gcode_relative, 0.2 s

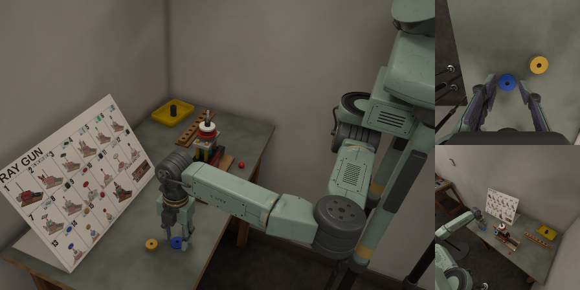R 571 372 799, -1 0 -100, 100 8 -1, 45. Base. Camera 244 870 1571, 33 -72 -61, -89 -45 6

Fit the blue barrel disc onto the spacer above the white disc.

G91 G1 X0.2 Y0.0 Z-5.7 A0.1 B-0.2 C0.0 S43.0
